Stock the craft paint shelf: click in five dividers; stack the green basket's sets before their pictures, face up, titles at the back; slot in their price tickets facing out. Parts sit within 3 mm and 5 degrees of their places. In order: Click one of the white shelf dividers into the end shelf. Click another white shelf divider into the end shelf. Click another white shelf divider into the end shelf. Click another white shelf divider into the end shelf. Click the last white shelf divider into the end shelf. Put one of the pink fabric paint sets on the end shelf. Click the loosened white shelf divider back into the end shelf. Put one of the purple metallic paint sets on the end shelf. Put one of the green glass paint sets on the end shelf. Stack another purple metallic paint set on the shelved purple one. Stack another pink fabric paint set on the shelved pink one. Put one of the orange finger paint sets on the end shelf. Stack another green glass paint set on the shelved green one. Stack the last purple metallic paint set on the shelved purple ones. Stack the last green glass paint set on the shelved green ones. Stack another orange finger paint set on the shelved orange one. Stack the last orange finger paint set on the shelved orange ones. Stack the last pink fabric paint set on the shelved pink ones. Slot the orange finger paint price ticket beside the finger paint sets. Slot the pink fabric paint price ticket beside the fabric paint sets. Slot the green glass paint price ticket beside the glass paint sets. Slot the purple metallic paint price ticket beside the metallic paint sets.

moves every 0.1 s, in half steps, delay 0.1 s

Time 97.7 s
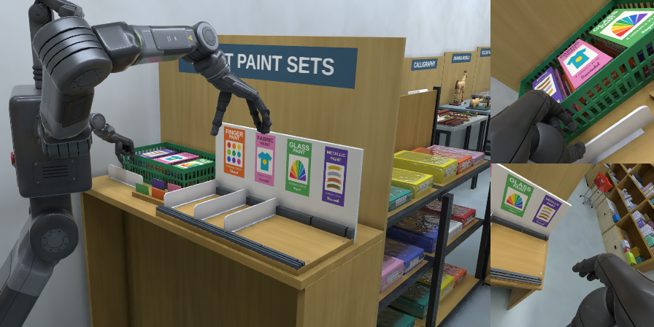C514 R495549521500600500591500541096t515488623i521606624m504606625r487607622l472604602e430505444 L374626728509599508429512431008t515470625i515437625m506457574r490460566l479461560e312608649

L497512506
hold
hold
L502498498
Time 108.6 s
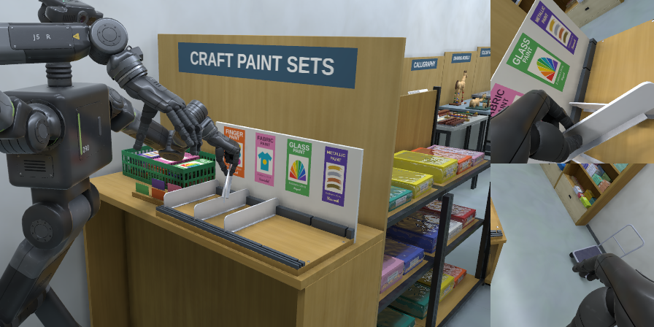C514 R460549476500600500599500487096t515488623i521606624m504606625r487607622l472604602e365505445 L487604619503599517400503501000t516459624i516446625m506455563r490457556l478458551e433595675

L579530438497518504500
L589532425497520504500
L594530416497522504500
L594528414497522504500
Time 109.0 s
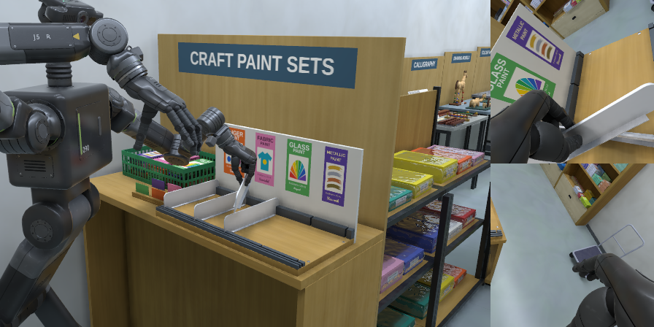C514 R461549476500600500599500487096t515488623i521606624m504606625r487607622l472604602e365505445 L501609608502599515401500513000t516459624i517446625m506455563r490457556l478458551e441597664

L596528416495524505500
L595530422495524505500
L587534439497522504500
L574538458497520504500
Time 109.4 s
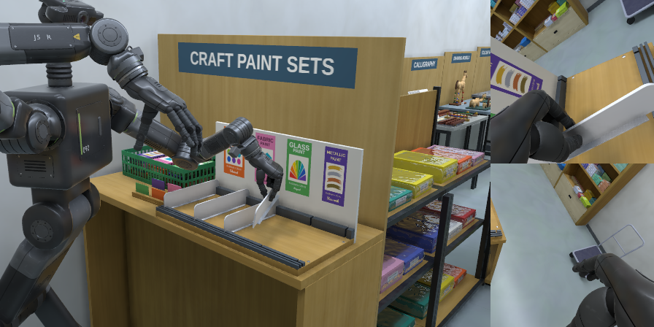C514 R461549475500600500599500487096t515488623i521606624m504606625r487607622l472604602e365505446 L520616591500599513404496528000t516459624i517446625m506455563r490457556l478458551e451596648

L554540475498516502500
L534536486498510500500
L515526496
L504516501498502500500
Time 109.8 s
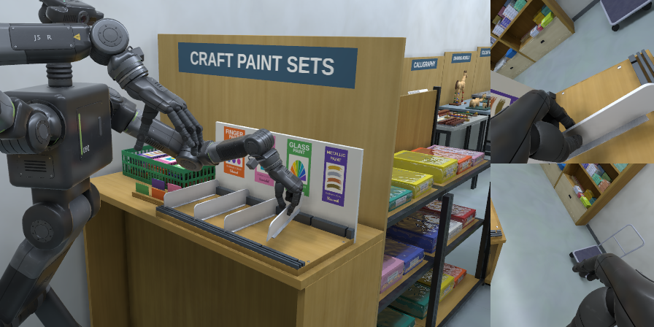C514 R461549475500600500599500487096t515488623i521606624m504606625r487607622l472604602e365505445 L532624584499599513408494539000t516459624i517446625m506455563r490457556l478458551e455593640

hold
hold
L497498504
hold
hold
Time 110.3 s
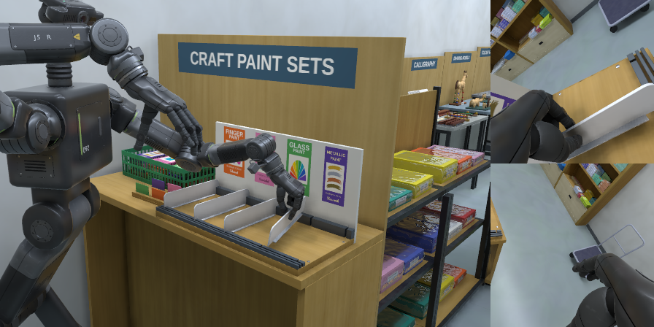C514 R461549475500600500599500487096t515488623i521606624m504606625r487607622l472604602e365505445 L533626584499599512408494540000t516459624i517446625m506455563r490457556l478458551e454594639

hold
hold
L497496504
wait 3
L500498502500504500500
L499498504498510502500t506479490
L501500506498518502500
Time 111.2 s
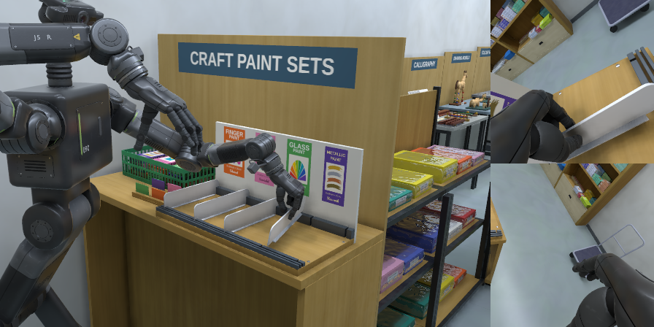C514 R461549475500600500599500487096t515488623i521606624m504606625r487607622l472604602e365505445 L533626584499599512409494540000t516459624i517446625m506455563r490457556l478458551e454594639

L501502506495524503500
L501502504495526503500
L501500504497522504500
L501502504497516504500
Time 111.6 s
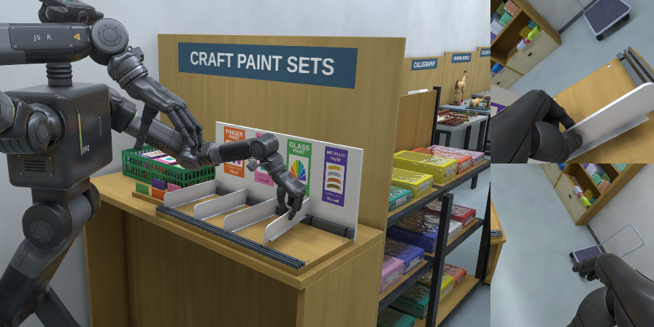C514 R461549475500600500599500487096t515488623i521606624m504606625r487607622l472604602e365505445 L533627585498599510416493553000t516459624i517446625m506455563r490457556l478458551e454593641

L499502506495508505500
L499502504495504505500
L502500502495506503500
L504498501496510501500
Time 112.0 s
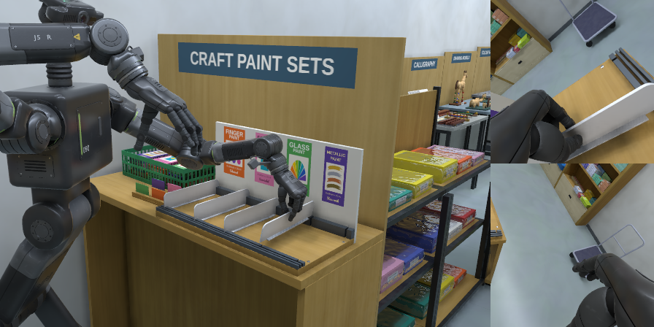C514 R461549475500600500599500487096t515488623i521606624m504606625r487607622l472604602e365505445 L533628585496600508420492560000t516459624i517446625m506455563r490457556l478458551e455593641

L504496499496512501500
L502496498496512501500
L502498498497512504500
L502498498498512502500
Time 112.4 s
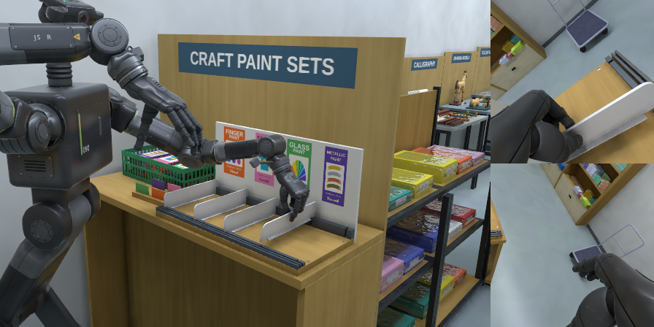C514 R461549475500600500599500487096t515488623i521606624m504606625r487607622l472604602e365505445 L535628585495600506425492566000t516459624i517446625m506455563r490457556l478458551e456591640

L502498500496510499500
L499500504493506495500
L495504507489500492500
L493506509485498490500
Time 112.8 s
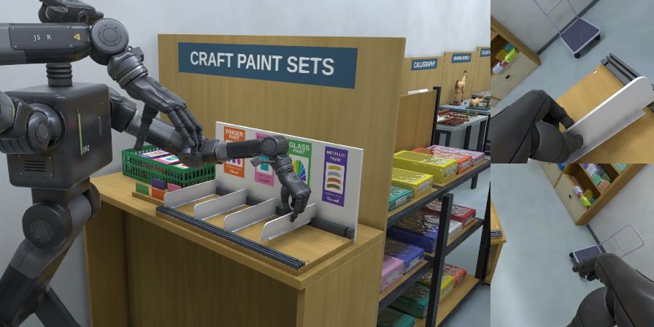C514 R461549475500600500599500487096t515488623i521606624m504606625r487607622l472604602e365505445 L535628584495600504430494571000t517459624i517447625m506455563r490457556l478458551e456591640

L490506511485498488500
L492504513487498490500
L492506511491498493500e482514526
L494508511491496495500
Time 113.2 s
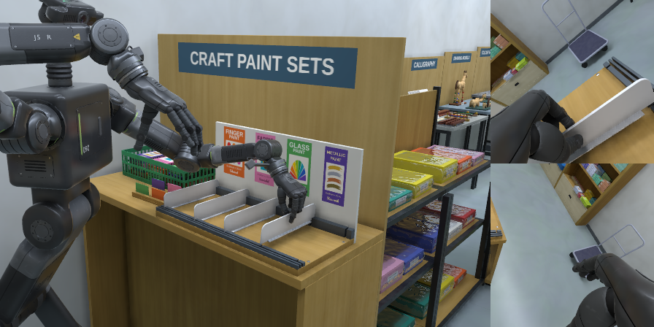C514 R461549475500600500599500487096t515488623i521606624m504606625r487607622l472604602e365505445 L534629585502600494429506570000t517459624i517446625m506455563r490457556l478458551e451596645

L495510509493498495500
L497510510493498495500
L499506506495498495500
L499504504
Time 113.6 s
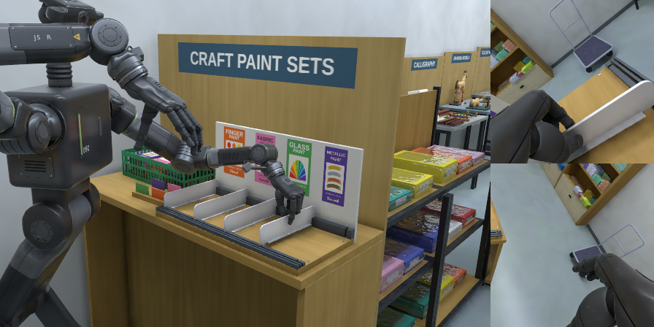C514 R461549475500600500599500487096t515488623i521606624m504606625r487607622l472604602e365505445 L533632587506599489428512568000t517459624i517446625m506455563r490457556l478458551e448599649

L502504500500496498500
L506504499500494500500
L506504497500494500500
L506500497
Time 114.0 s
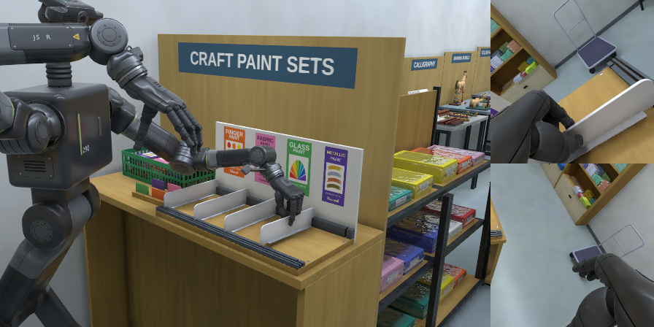C514 R461549475500600500599500487096t515488623i521606624m504606625r487607622l472604602e365505445 L534633587508599488427514566000t517459624i517446625m506455563r490457556l478458551e448600648

L502498498
L498500502503502496500
L493502505503504496500
L493502505503504496500
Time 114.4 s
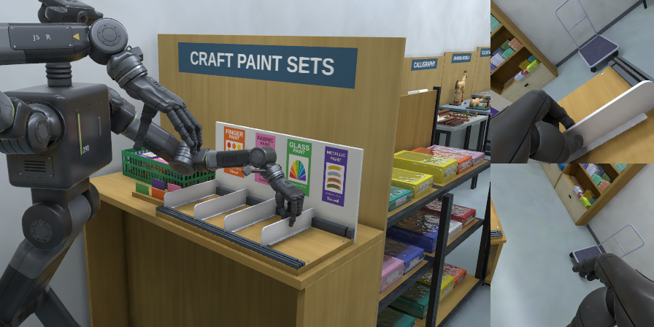C514 R461549476500600500599500487096t515488623i521606624m504606625r487607622l472604602e365505446 L534633586508599489426514566000t517460624i517447625m506455563r490457556l478458551e448600648

hold
hold
L498500502
L498504502502500498500t506465481i507533480
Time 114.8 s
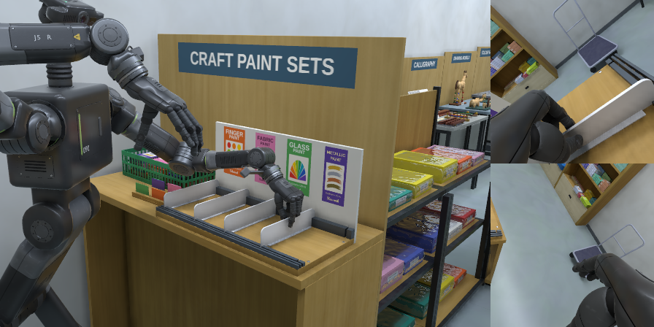C514 R461549475500600500599500487096t515488623i521606624m504606625r487607622l472604602e365505445 L534634587510599490427514567000t517459624i517447625m506455563r490457556l478458551e447600649

L498508502t509451464i511546462m500500501
L498514502t510450461i513547459
L498520502t510451462m500500499
L500524502t510454464i514550458m500500499
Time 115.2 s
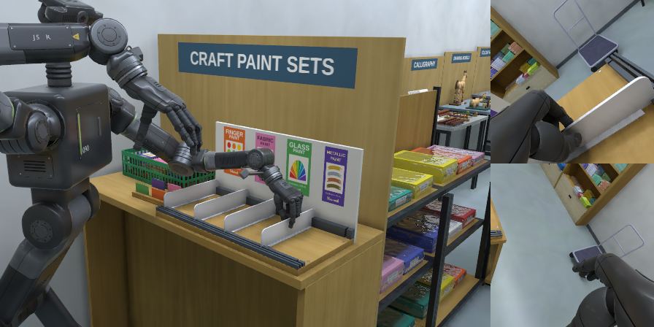C514 R460549475500600500599500487096t515488623i521606624m504606625r487607622l472604602e365505445 L533634587511599491428514567000t516455622i516444625m506455564r490457556l478458551e447601649

L500530502t509456466i514551457
L502534500
L502534500t508456465i513552459
hold
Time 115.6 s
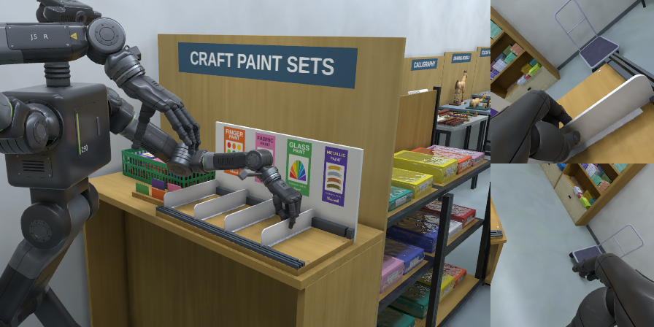C514 R460548476500600500599500487096t515488623i521606624m504606625r487607622l472604602e365505446 L533635587512599490428516567000t516453621i516442625m507455563r490457556l478458551e446601649

L504520501
L504508501
L504500499
L504496499
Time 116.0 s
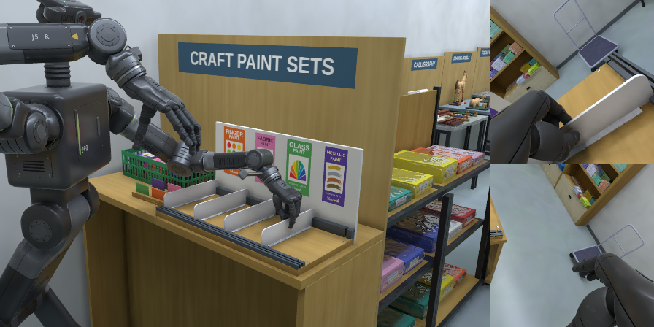C514 R460549476500600500599500487096t515488623i521606624m504606625r487607622l472604602e365505446 L533635587511599491428515567000t515453621i516441625m507455563r490457556l478458551e446601649

L504496499
L504496499
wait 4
L504502499
L504508499
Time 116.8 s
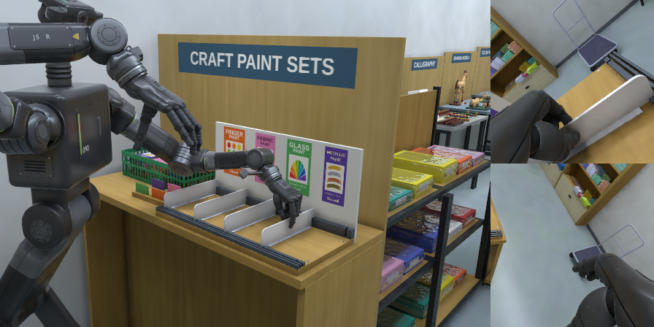C514 R460549476500600500599500487096t515488623i521606624m504606625r487607622l472604602e365505446 L533635587510599491427514567000t515453621i516441625m507455563r490457556l478458551e446601649

L504514499
L504520499
L504526499
L504532499
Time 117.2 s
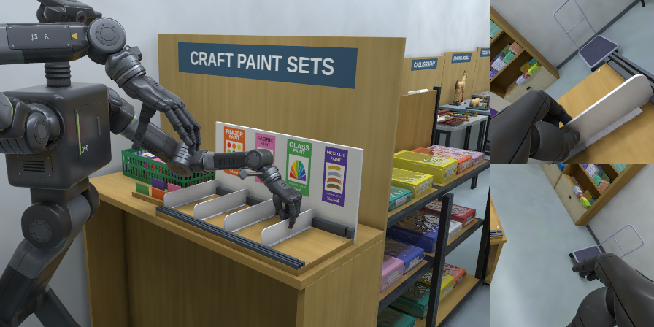C514 R460548476500600500599500487096t515488623i521606624m504606625r487607622l472604602e365505445 L533635587512599490428515567000t515453621i516441625m507455563r490457556l478458551e446601649

L504536499
L504542499
hold
L504538499
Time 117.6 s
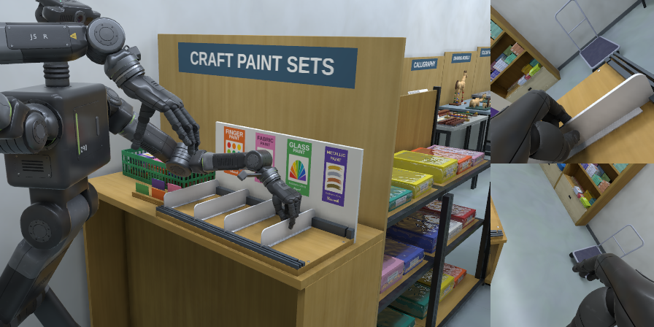C514 R459548476500600500599500487096t515488623i521606624m504606625r487607622l472604602e365505446 L533635587513599490428516567000t515452621i516441625m507455563r490457556l478458551e446602649

L506524499
L506508499
L506500499
L504492499
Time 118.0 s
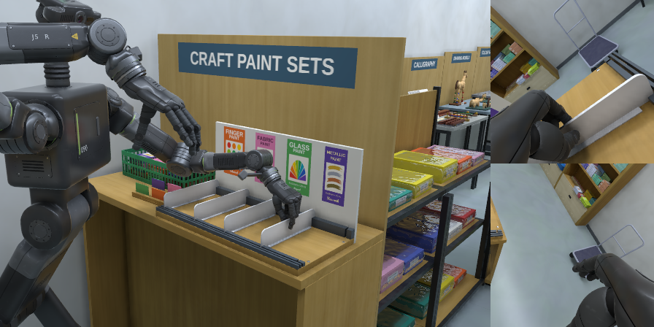C514 R460549476500600500599500487096t515488623i521606624m504606625r487607622l472604602e365505446 L533635587511599490428515567000t516452621i516441625m507455563r490457556l478458551e446601649

L505492497
hold
hold
hold
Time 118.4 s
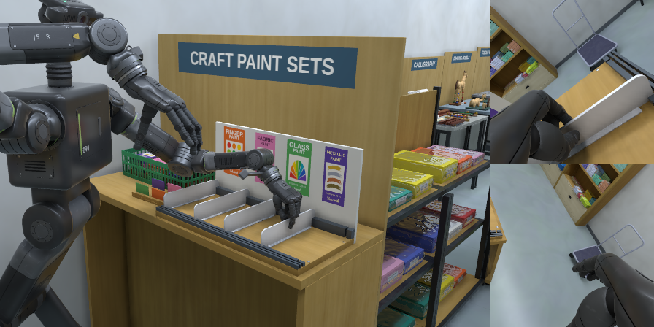C514 R460549476500600500599500487096t515488623i521606624m504606625r487607622l472604602e365505445 L533635587510599491427514567000t516452621i516441625m507455563r490457556l478458551e446601649

hold
L500498500500500500500
hold
Li514554457
L502498500
L500498500
hold
Lt509459467
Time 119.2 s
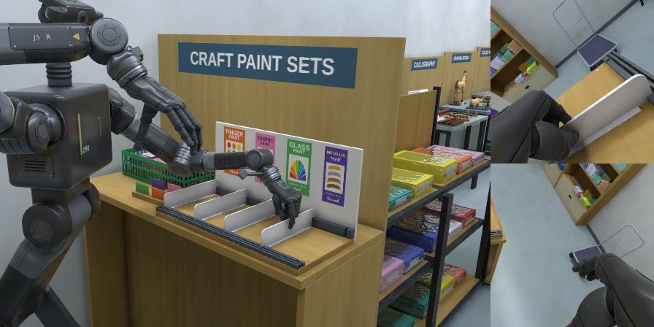C514 R461549475500600500599500487096t515488623i521606624m504606625r487607622l472604602e365505445 L532635587510599491427514567000t515451621i516440625m507455563r490457556l478458551e446601649

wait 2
L502496500t504477487i507533485
L506494499t499500500i500501500
L506492497t500501500i500499500
Lt500499499i500496500
Lt500498499i500496500
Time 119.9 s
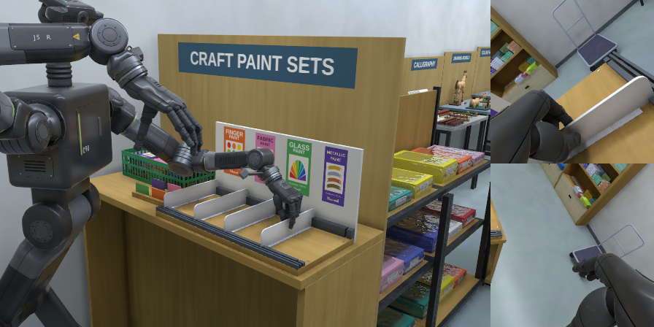C514 R461549475500600500599500487096t515488623i521606624m504606625r487607622l472604602e365505446 L533635587510599491427513568000t515456622i516440626m507455563r490457556l478458551e446601649

Lt500499498i499496500
Lt499507500i499497500m500502503r500501502l501502502
Lt499511501i499499500m500501504r500502506l500501502
Lt499513502i500501500m500501508r500501505l501502505
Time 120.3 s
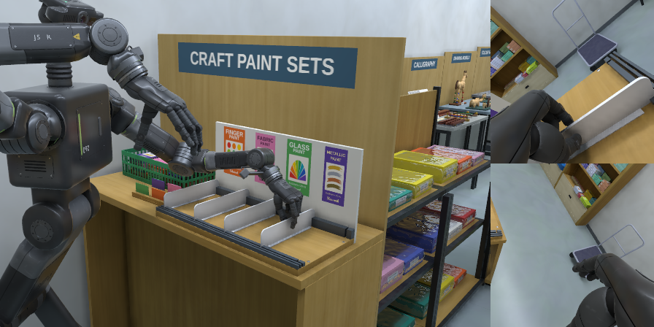C514 R461549475500600500599500487096t515488623i521606624m504606625r487607622l472604602e365505446 L533634587510599491427513567000t515459622i515436626m507455563r490457557l478459552e447601649

Lt500508502m500499505r500501503l500500504
Lt500503501m500500503r500500502l500501503
Lm500500502r500500502l500500502
L500494502r500500502
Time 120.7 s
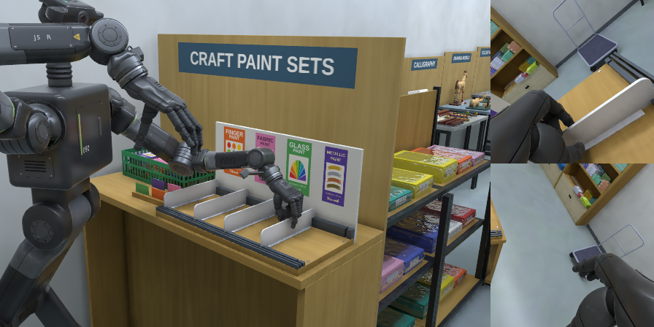C514 R461549475500600500599500487096t515488623i521606624m504606625r487607622l472604602e365505445 L533634587510599491427513567009t515470624i515436626m507456570r490459562l478460557e447601649

L500488502m500500502r500500502l501500502
L500482502m500500502r500500502
L498482502m499500502
L498478502m499500502l500500501
